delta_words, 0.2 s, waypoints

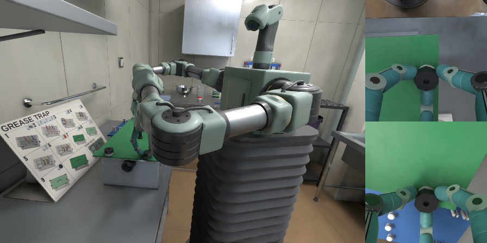R -220 316 1007, 0 100 0, -97 0 26, 28, tips 0 -22 147, 19 10 147, -20 12 147. L -103 317 580, 0 100 0, 42 0 -91, 29, tips 0 23 147, 18 -12 147, -19 -10 147. Base. Camera 492, 2 32 95, 100 -7 0

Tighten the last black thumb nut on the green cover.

R down 1 cw 39 close 17t500510495i487493493m513492493 L right 1 cw 39 close 18t500488495i486509491m514507492 B500500500
